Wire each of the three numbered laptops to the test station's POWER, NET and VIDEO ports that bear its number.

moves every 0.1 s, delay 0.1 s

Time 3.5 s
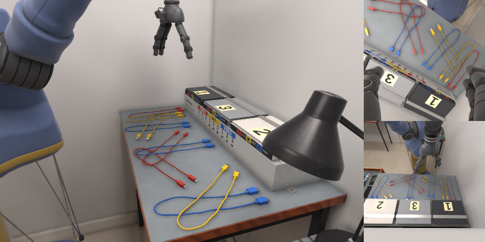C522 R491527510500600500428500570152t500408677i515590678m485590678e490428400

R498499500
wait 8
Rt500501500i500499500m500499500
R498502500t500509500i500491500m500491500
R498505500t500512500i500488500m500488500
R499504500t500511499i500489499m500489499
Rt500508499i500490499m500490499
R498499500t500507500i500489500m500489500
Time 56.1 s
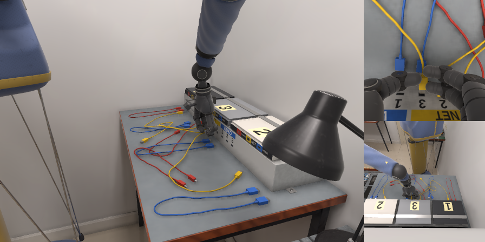C522 R527606487511598515466490594004t500483659i515507660m485513660e523475377

R504503502
R503502502
R502502502
R501501501
R501499501
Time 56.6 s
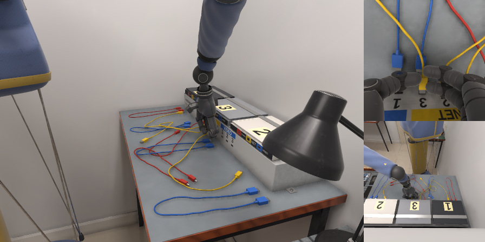C522 R530608488512598516467488594004t500483659i515507660m485513660e523476377

R501497501
R501498501
R501498501
hold
hold
R500498500502500500500
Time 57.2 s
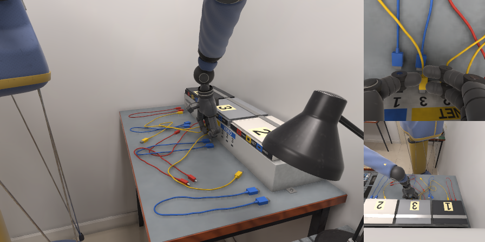C522 R530608488512598517467488594004t500483659i515506660m485513660e523476377

R501498500503500501500
R501498501499500499500
R502498501495500498500
R504498503497500499500
R506498503501500500500
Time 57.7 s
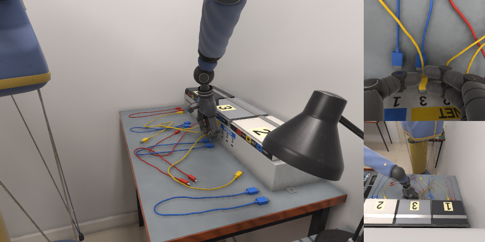C522 R531608488513598515466490594004t500483659i515506660m485513660e524476378

R506498502
R508498502
hold
hold
hold
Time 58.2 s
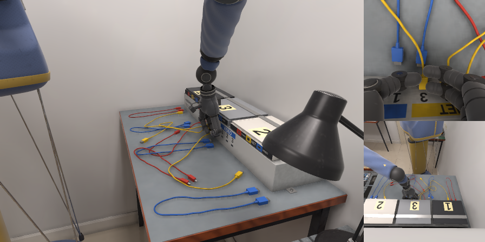C522 R533608488512598516466489594004t500483659i515507660m485513660e523476378

hold
R501498501t500525482m500477486
R499497500t500518487i500488491m500485491
R498495500t500502496i500506497m500501497
R497492498500501501500t500490499i500518499m500512499
R494489492500503502500t500487500i500520500m500514500
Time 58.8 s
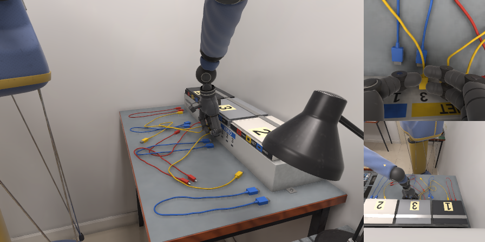C522 R533608488513598516467489594006t500483658i515510659m485514659e523476377

R490487485499506504500e496494489
R489492480499509505500t500495501i500507501m500505501e495494485
R490498478499510506500i500502500
R491506478499510506500t500501500
R492510480499509506500
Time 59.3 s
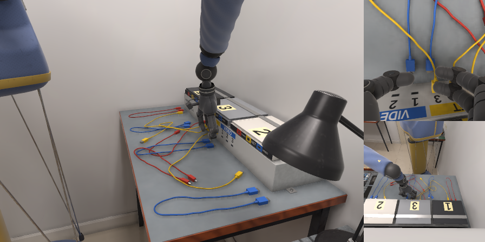C522 R528605479507599514481487597033t500471659i515527660m485527660e521474371

R494512487499505504500
R496510493500502502500
R497505497
hold
hold
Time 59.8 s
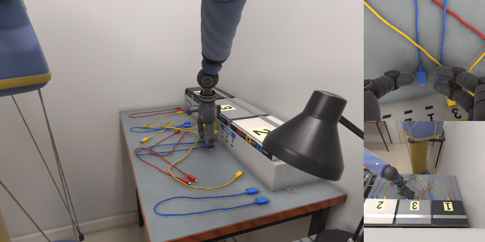C522 R526610474503599513488487598032t500472658i515527660m485527660e519476367

hold
R500505499499496498500
R501512498499492497500
R500513499499494498500
R499511499
hold
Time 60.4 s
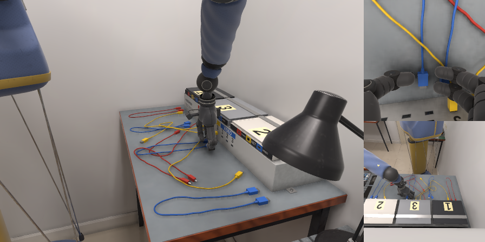C522 R527614474504599513481488597032t500472658i515527660m485527660e520477368

hold
R499502500i500499500m500499500
hold
Rm500498500
hold
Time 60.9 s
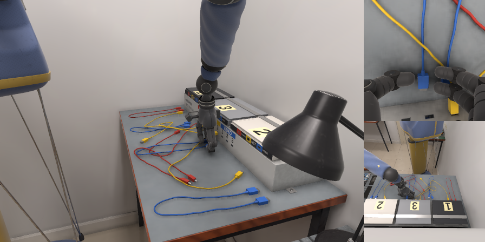C522 R527615474505599514480487597032t500472658i515526660m485527660e520478368

hold
Rm500498501
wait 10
Rm500498500
hold
hold
hold
hold
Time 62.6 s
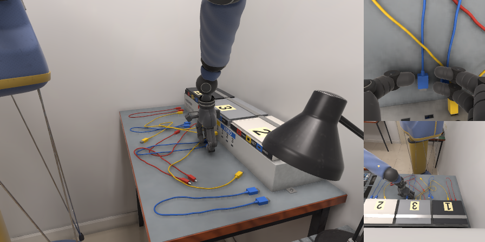C522 R527615474505599514480487597032t500472659i515526660m485526660e520478368

hold
hold
hold
hold
hold
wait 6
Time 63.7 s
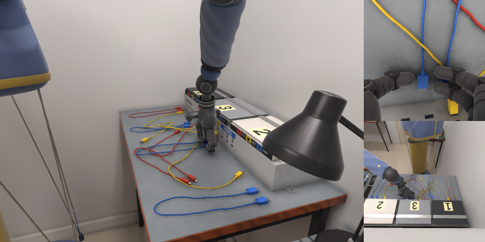C522 R527615474505599514480487597032t500472659i515526660m485526660e520478368

hold
hold
hold
hold
hold
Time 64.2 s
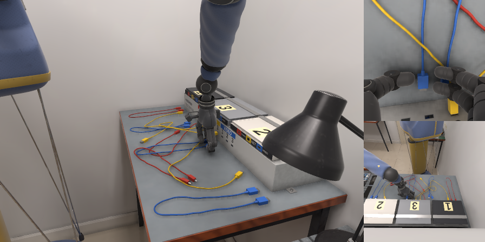C522 R527615474505599514480487597031t500472659i515526660m485526660e520478368

hold
Rm500499501
hold
hold
Rm500499500
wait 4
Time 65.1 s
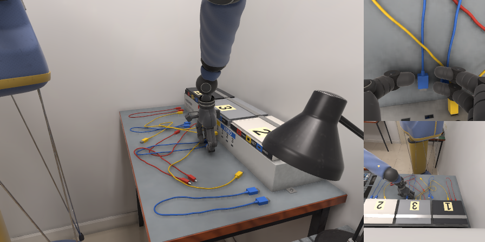C522 R527615474505599514480487597032t500472659i515526660m485526660e520478368

hold
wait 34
Rm500500501
hold
hold
hold
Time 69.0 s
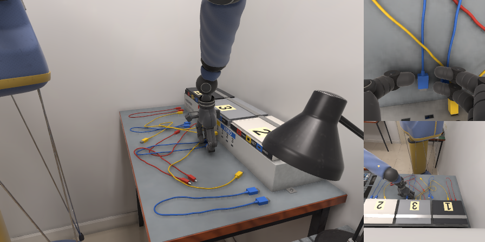C522 R527615474505599514480487597032t500472659i515526660m485526660e520478368

Rm500499500
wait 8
R499502500t500505500i500495500m500495500
R499503500
hold
Rt500503500i500495500m500495500
Ri500495500m500495500
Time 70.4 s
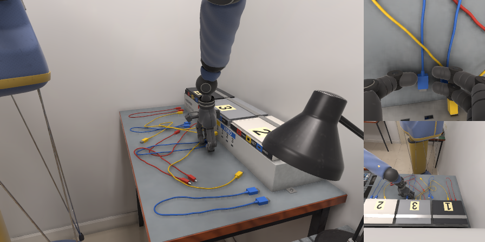C522 R527615474505599514480487597023t500477659i515521660m485524660e520478368

Rt500503500m500499500
R499502499498500501500t500503500i500495500m500501500
Rt500503500i500495500m500501500
Rt500503500i500495500
Rt500503500i500495500m500501500
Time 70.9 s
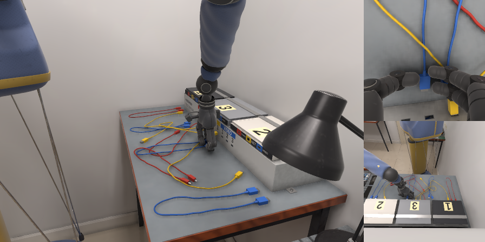C522 R527615474504599514480487597016t500481659i515514660m485525660e519478367

Rt500504499i500495500
Rt500504499i500495500
Rt500503498i500497498m500497499
Rt500512493i500489493m500488496
Rt500520486i500482488m500481492
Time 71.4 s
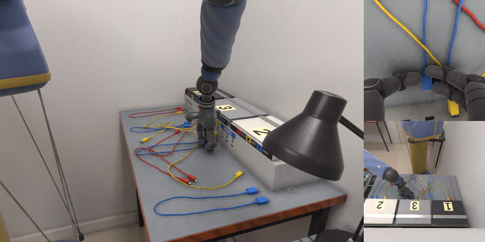C522 R527615474504599514480487597011t500485658i515512661m485524658e520478368

Rt500522484i500479486m500480491
R500501500t500522484
R500499499t500522484i500477485m500481492
R500495499
R500492500t500523484
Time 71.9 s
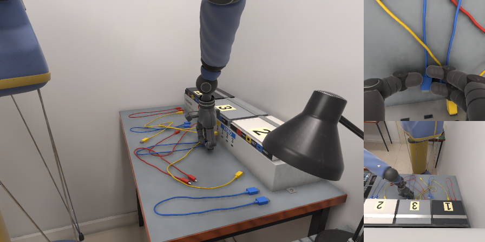C522 R527614474504599514480488597009t500486658i515512662m485521658e520477367

R500494500
hold
hold
R500485501499500500500e501492499
R500474502499498499500
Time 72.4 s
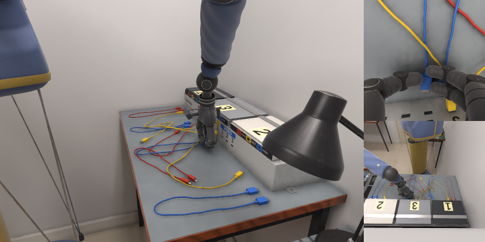C522 R527611474504599513479488597008t500486658i515512662m485521659e520476367

R502480503499494498500t500524482i500476484m500480490
R504493504498490498500
R504499503t500522484i500477485m500481491
Rt500520487i500479487m500484493
R498499501500499500500t500517489i500481489m500486494
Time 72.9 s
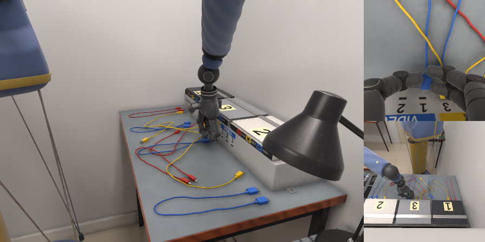C522 R529607475505599511469491595008t500486659i515512662m485521659e520474369

Rt500518488i500481488
hold
hold
hold
R507497500502501500500
R513496499504501500500
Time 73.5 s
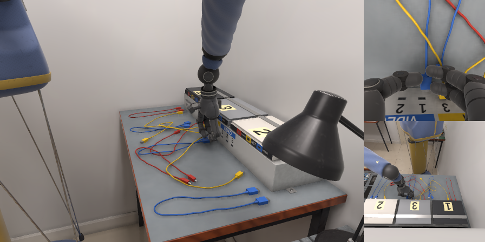C522 R529607475505599512469490594008t500485659i515512663m485521659e520474368

R512498499
R507502500
R503503502
R502503502
R502500501
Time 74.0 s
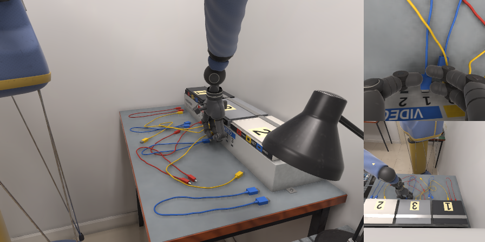C522 R534607476505599515469487594008t500485659i515512663m485521659e520474367

R502499501
R502498500t500519487i500480487m500485493
R502498501
Rt500521485i500478486m500482492
Rt500523483i500476484m500480490
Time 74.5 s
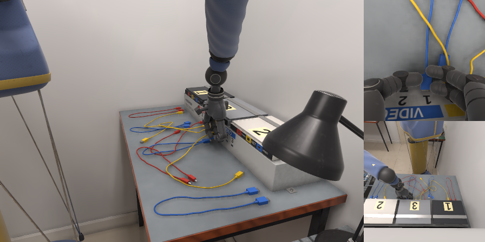C522 R535608476505599515469487594008t500486659i515512663m485521659e520475368

Rt500525482i500475483m500480489
Rm500479489
R501498500501500499500
R501498500502500500500
R501498500503500501500
R501498501499500499500
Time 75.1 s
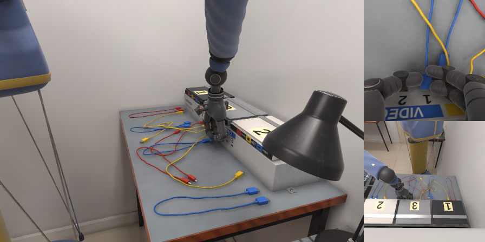C522 R535608476504599517469486594008t500486659i515512663m485521660e519475366

R502498502495501498500
R503498503497501499500
R505498502501500500500
R506498501
R506498501
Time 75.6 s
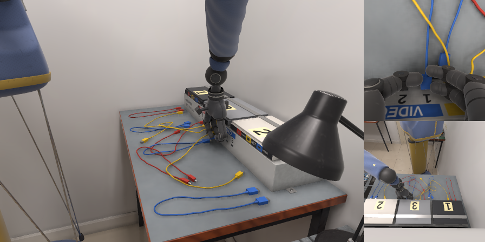C522 R536607476505599514469488594008t500486659i515512663m485521660e520475368

hold
hold
R501498501t500521484i500478485m500481490
R499497500t500507493i500494491m500492495
R498494500t500490499i500512496m500504499
R495488498500501500500t500483499i500517497m500509500
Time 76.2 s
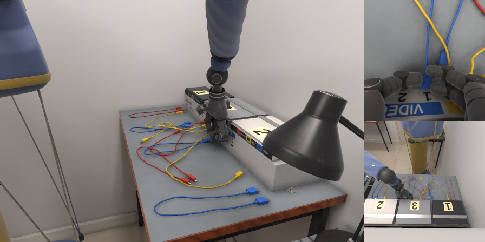C522 R537607476505599515469487594009t500486658i515513662m485521660e520475368

R486476491500503500500t500480501i500519499m500511501e494491486
R479468482499505500500t500489501i500511501m500507501e490488477
R483470467498507500500t500497501i500504501e484490466
R492478453498508501500t500501500e477494458
R504489445498508501500e474495455
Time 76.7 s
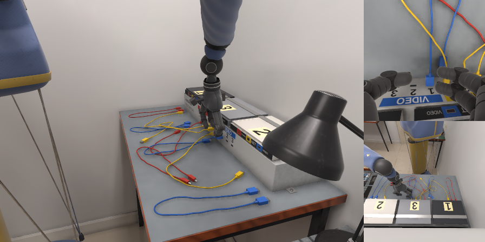C522 R530595466507599513477489597041t500468659i515531660m485530660e513470353

R513495443498507501500
R518498444498506501500
R518499444497506500500
R517499444497507500500
R517498444498507500500
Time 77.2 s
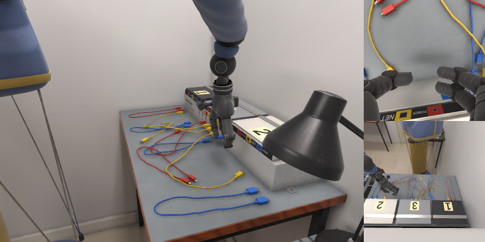C522 R538594439506599510488491599039t500469658i515531660m485530660e501468336

R517499445498506500500
R516503446498506500500
R514511454498506500500
R512518462498506500500
R508525472498505500500
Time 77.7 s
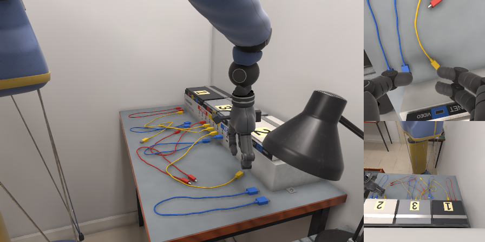C522 R547596410507600506500494600039t500469658i515530660m485530660e489467322

R505528481499504500500
R502524488
R501516493500502499500
R499507496
hold
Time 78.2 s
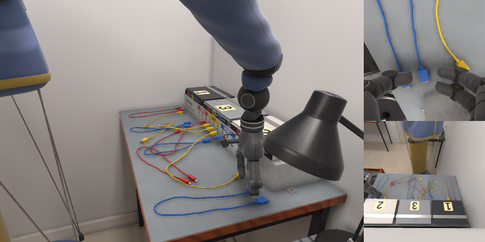C522 R551609400506600504506495600039t500469658i515530660m485530660e490467322

R499498500
hold
hold
hold
R498498501
hold
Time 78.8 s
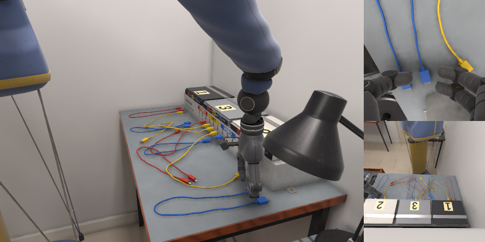C522 R551610400507600504507495600039t500469658i515530660m485530660e490467323

hold
hold
R499505500499500500500
R499512500
R499513501
R498510500
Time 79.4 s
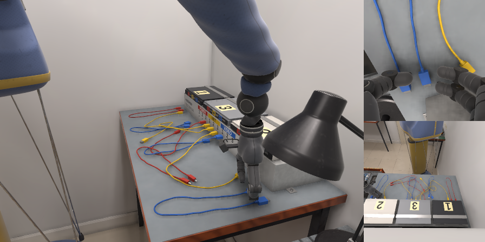C522 R551613400506600503507496600039t500469658i515530660m485530660e492467324

R498504500500500500500
hold
R499498500
hold
Rt500504500i500496500m500496500
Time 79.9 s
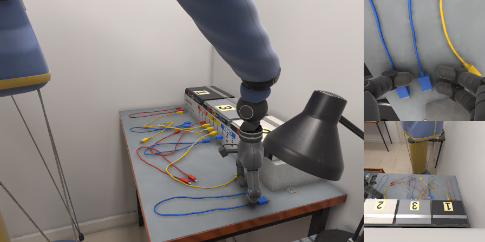C522 R551616400506600503507496600039t500469658i515530660m485530660e493468325

Rt500505500i500495500m500495500
Ri500495500m500495500
Rt500503500i500495500m500495500
Ri500495500m500495500
Rt500502500i500495500m500495500
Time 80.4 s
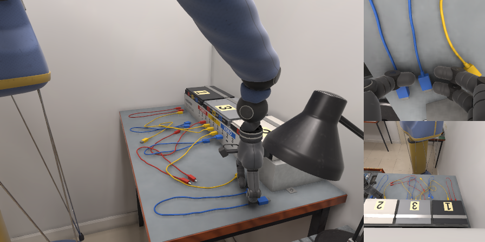C522 R551616400506600503507496600028t500474658i515524660m485524660e493468325

Rt500503500i500495500m500495500
Rt500504500i500495500m500495500
Rt500504500i500495500m500495500
Rt500499500i500495500m500499500
Ri500495500m500501500
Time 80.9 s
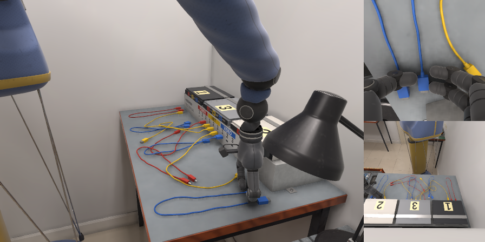C522 R551616400506600503507496600019t500477659i515518660m485519660e493468325

Ri500495500
Ri500495500
Ri500495500
Ri500495500
Ri500495500
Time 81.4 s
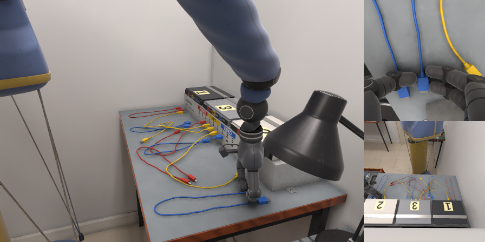C522 R551616400506600503507496600017t500475659i515509660m485520660e493468325

Ri500495500
Rt500507498i500497498m500496498
Rt500517492i500490493m500488494
Rt500524487i500484489m500481491
R499497500t500522487i500484489m500481490
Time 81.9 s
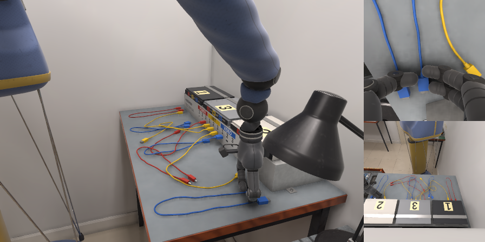C522 R551616400506600503507496600010t500479658i515505660m485518660e493468325

R499491500t500523487i500483489
R498482502t500523486i500481488m500481491
R496467508500497500500t500524484i500480487m500481490e492500492
R493456516500494500500t500525483i500479486m500480489e492500493
R490457527500493500500t500526482i500477484m500478487e500500501
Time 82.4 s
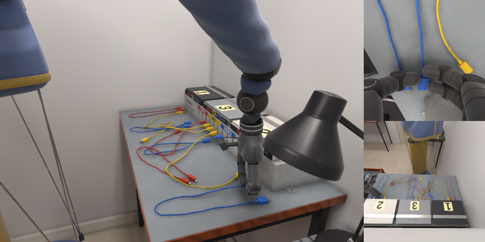C522 R550606402506600504504496600007t500481659i515506661m485516660e489467322

R487465539500492500500t500526482e509499510
R484479548500491500500m500477487e519502519
R483490552500491500500
R481496553500491501500
R481497554500491500500t500527481
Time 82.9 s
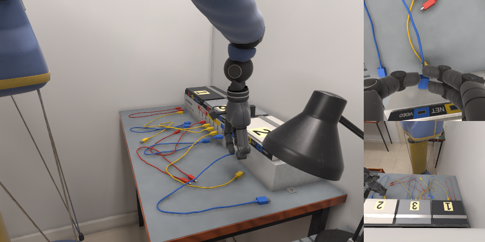C522 R543594425507600505489496599006t500482659i515505662m485516661e498468331

R481498554500491500500
R481499553500492500500e529501538
R482502551501492500500m500476485
R485506548501492500500
R489517538500492500500
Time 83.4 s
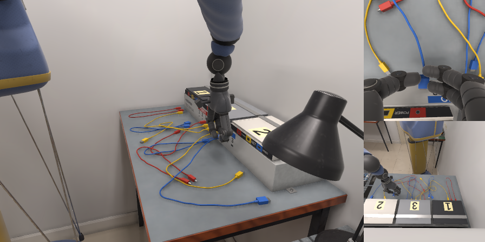C522 R533595453506600506473496596006t500482660i515505662m485516661e512470352

R495523529501493500500
R498522519501495500500
R499516510501497500500
R499508504
hold
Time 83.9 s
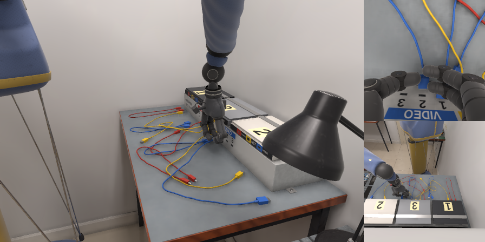C522 R532605465505600506464496593006t500482660i515505662m485516661e518473362

R498498500500500499500
R498498500
hold
hold
hold
